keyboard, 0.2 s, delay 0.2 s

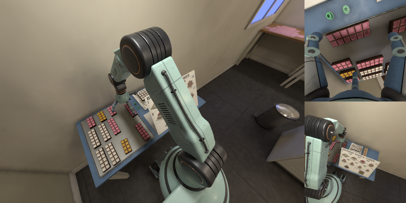R -194 621 408, 0 99 -13, -16 -13 -98, 142, tips 0 -89 143, 76 44 143, -77 44 143. Base. Camera 700, 0 80 60, 100 0 0

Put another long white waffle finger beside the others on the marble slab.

> a37 s41 i1 q4 j2
